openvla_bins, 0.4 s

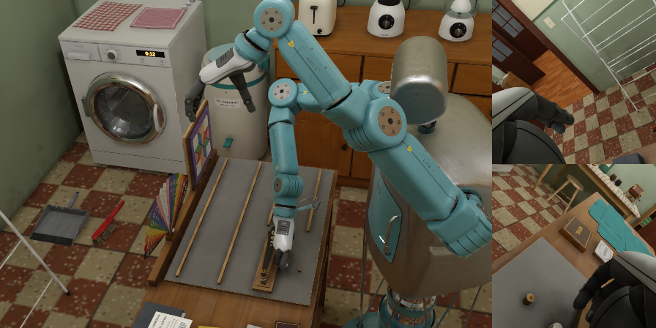R 111 283 1530, 2 82 58, -24 56 -79, 13, tips 18 27 107, 18 67 107, 7 43 74. L -48 -108 1065, 4 77 63, 99 -11 7, 96, tips 15 12 123, 21 -106 124, 4 -106 125. Base. Camera 1225, -4 -77 -63

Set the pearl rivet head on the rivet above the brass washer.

129 140 138 128 128 128 33 128 128 128 128 128 128 128 128 128 128 128 128 128 128 128 255 128 128 128 128 128 128 128 128 128 128 128 128
